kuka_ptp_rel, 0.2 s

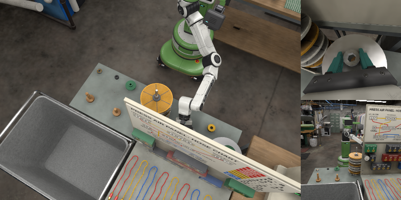R joints -58 63 69 67 -34 -49 149, 1033 293 161, 74 28 -62, 36 -93 0, 49. Torso joints 383. Base. Camera 1382 264 1548, -33 -17 -93, -44 90 -1

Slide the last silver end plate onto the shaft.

PTP_REL {A1 -1.56, A2 2.50, A3 -0.92, A4 6.07, A5 -1.27, A6 -6.02, A7 -1.52}
GRIP(39.3)
